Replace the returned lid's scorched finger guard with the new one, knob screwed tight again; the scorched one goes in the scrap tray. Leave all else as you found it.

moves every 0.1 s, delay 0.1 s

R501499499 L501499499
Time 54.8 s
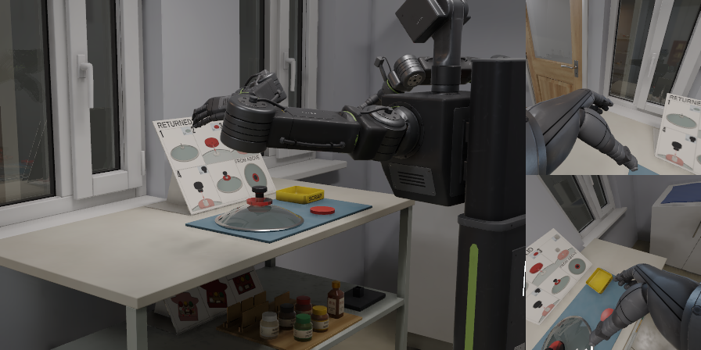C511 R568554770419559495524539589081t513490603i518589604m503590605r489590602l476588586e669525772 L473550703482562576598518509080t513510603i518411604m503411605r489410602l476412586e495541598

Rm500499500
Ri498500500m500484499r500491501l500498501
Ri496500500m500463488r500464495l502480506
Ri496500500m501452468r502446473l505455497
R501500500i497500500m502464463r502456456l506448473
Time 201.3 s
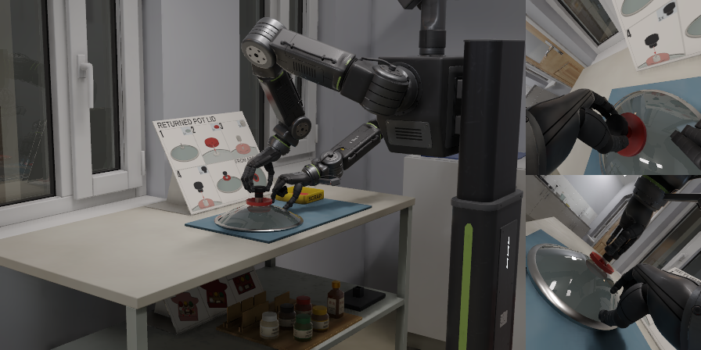C511 R513616763452585478423447464020t513517604i513562605m505536562r492534555l482532550e606556819 L499601744501600499600499502034t513484604i518438605m503437605r489442602l477441592e503503698

L502500498502578500500t500481496e471551399
Rt500498501 L502500498502578500500e483553403
Rt500499501 L501499497502577501500e494545417
Rt500500501 L500500497502570501500e500528440
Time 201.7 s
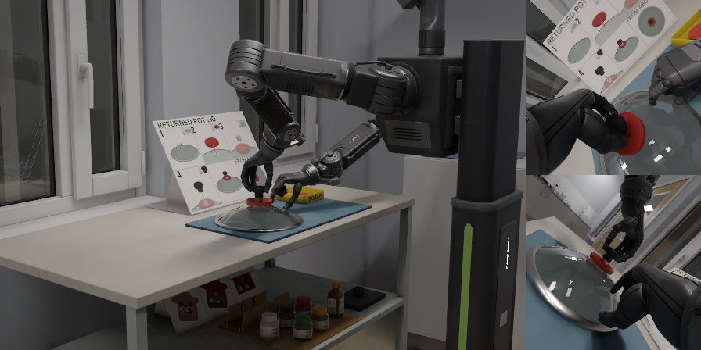C511 R513615762452585478423447464021t513515604i513562605m505536562r492534555l482532550e606556819 L500601744502600498569497428034t511484604i518438605m502436605r489443602l477441592e494516670

L500500498503561500500
L500500498503554499500e503482497
Rt501500500 L498500499502547499500t503482496m501508499e502481508
Rt500500499 L498499501502542500500t504482496r501503499e500501503
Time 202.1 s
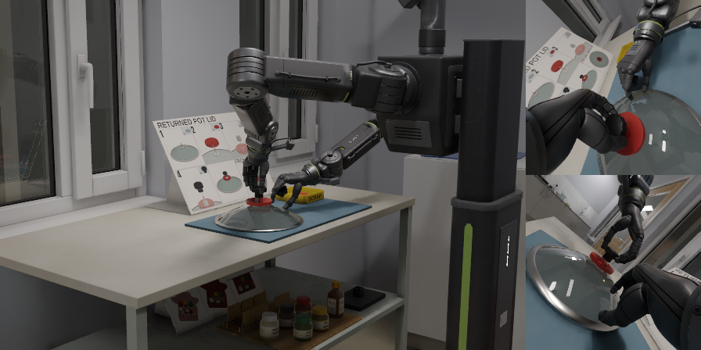C511 R513615762452585478423447464020t513516605i513562605m505536562r492534555l482532550e606556819 L500601743501600498508498400034t510483604i518437605m502436605r489442602l477441592e494520657

L498499501502539500500e498526494
L499499501502538500500e497541493
L499500500501546499500
Rt500501501 L500500499501558498500
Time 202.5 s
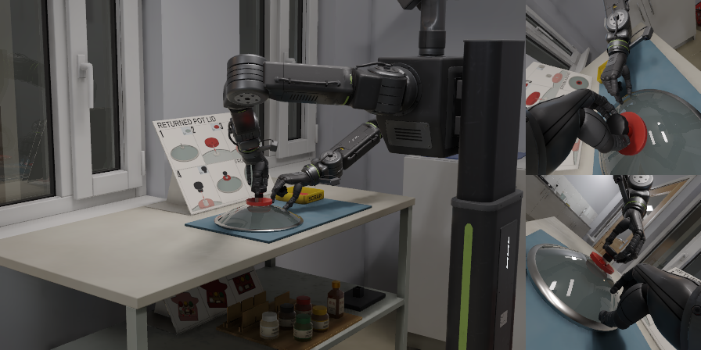C511 R513616762452585478423447464021t512516604i513562605m505536562r492534555l482532550e606556819 L499601743499600499466498406034t516485605i518438605m503437605r490445601l477441592e494523656

L500500500501569498500t497481495e497531536
L501500500501575497500e498519551
L501500500501571497500e500507557
L501500501501561498500e501496558
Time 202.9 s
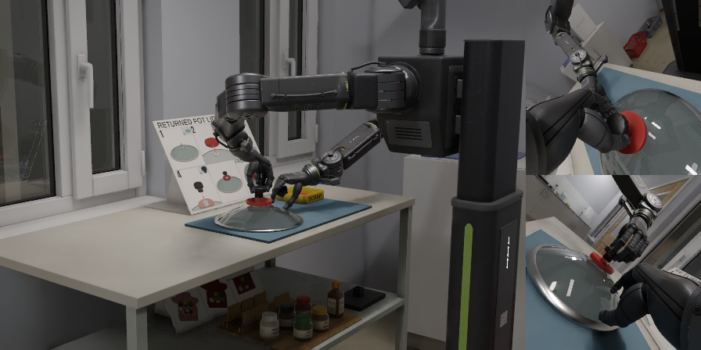C511 R513615762452585478423447464020t512516605i513562605m505536562r492534555l482532550e606556819 L499601743498600499413498450034t516484604i518437605m503437605r490445601l477441592e493533664

L501499501500544498500
Rt501501500 L501499501500526499500e502493531
hold
Rt500501500 Lt496480495m501506498
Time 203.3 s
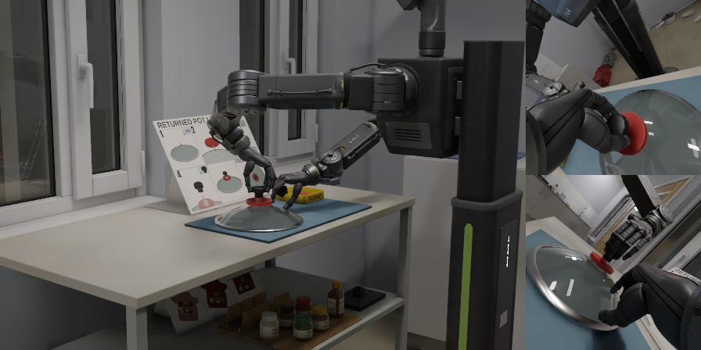C511 R513615762452585478423447464020t513517605i513562605m505536562r492534555l482532550e605556819 L499601743500600500400500494034t515485604i518438605m503438605r490445601l477441592e493532677

hold
hold
Lt496482496
Rt500502499 Lt498491498i500505499m500503499
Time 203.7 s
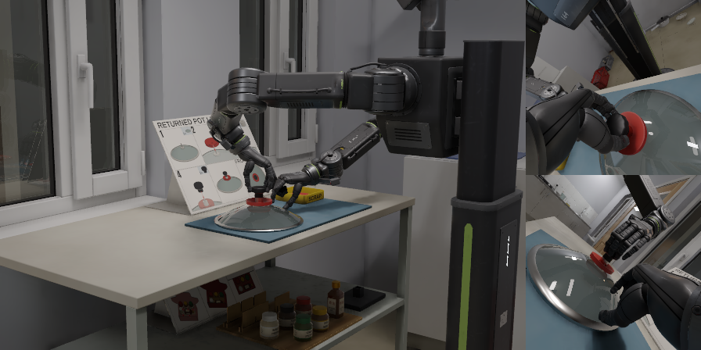C511 R513615762452585478423447464020t513517605i513562605m505536562r492534555l482532550e605556819 L499601743500600500400500496034t514485604i518438605m504437605r490445601l477441592e493531679

Lt501500500i499500500m499500500
L501499501500498500500t500501500i500499500m500499500r500499500l500499500
L501498501500494500500t500501500i500498500m500498500r500498500l500498500
L501499500500482500500t499502500i500498500m500497500r500497500l500497500
L502499500500469500500t499503500i500497500m500496500r500496500l500496500
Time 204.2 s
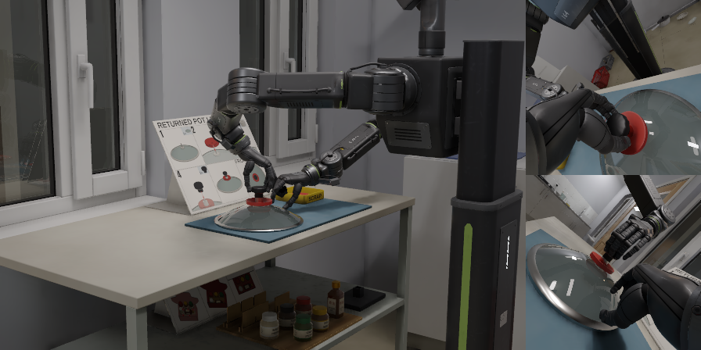C511 R513616763452585478423447464019t512518604i513562605m505536562r492534555l482532550e606556819 L499601743500600500400500495038t515487604i518436605m503436605r490445601l477441592e493530679

Rt501500501 L502499499500451500500t498505500i500495500m500495500r500489501l500489500e497495462
L502499499500437500500t498504500r500488501l500491500
Rt501499501 L501499499500428499500t498502500m500498500e502480451
L501499499501426499500t499500500i499499500l500497500e503477459
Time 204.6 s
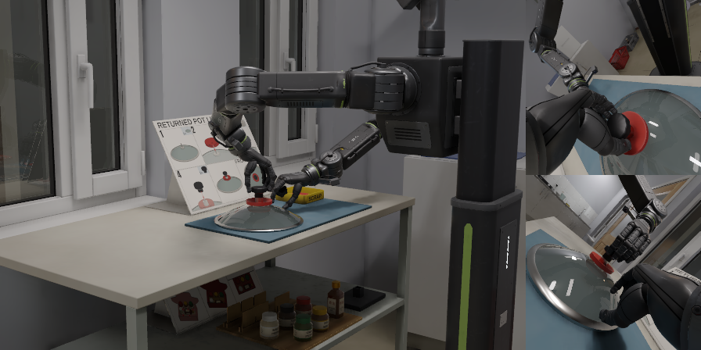C511 R513616763452585478423447464019t513518604i513562605m505536562r492534555l482532550e606556819 L499601743499600499411498454047t514491604i518431605m503431605r490435602l477431592e492529669

L501498500502436499500
L502497501503450499500r499499500
L503498501503462499500
L503498501502468499500e505463514
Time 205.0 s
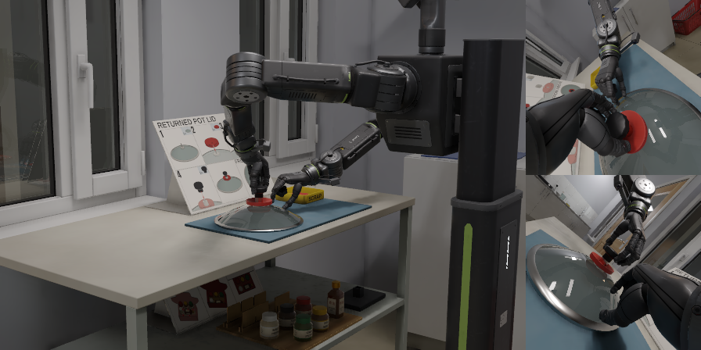C511 R513615762452585478423447464019t512518605i513562605m505536562r492534555l482532550e606556819 L499601743499600498463498407048t513491604i517430605m503430605r490431602l477428592e493521659

Rt502498500 L503499500501470499500e504475510
L505500500500465499500e500511490
L503499500500454499500e497542475
L499499500501441501500
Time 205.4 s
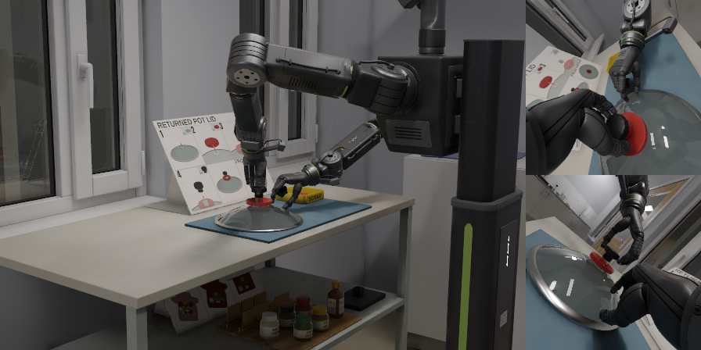C511 R513616763452585478423447464018t513518604i513562605m505536562r492534555l482532550e606556819 L500601743500600499496499400048t513491604i517430605m503430605r489430602l477428592e494513660

L494496501502429503500
Rt501498500 L494496502502423503500e495530526
L496496503502420503500e496509551
L499497503502420502500e500484574
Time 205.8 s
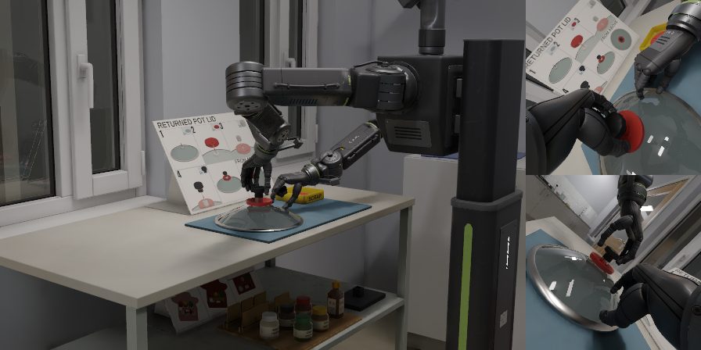C511 R513616762452585478423447464019t512517604i513562605m505536562r492534555l482532550e606556819 L500601743502600498559497419048t513491604i517430605m503430605r489430602l477428592e493528658

Rt502498501 L499498501500420502500e511456595
L498498500499420503500e523441601
Rt502498501 L496497498498419503500e534443597
L496496497497422504500e537457581
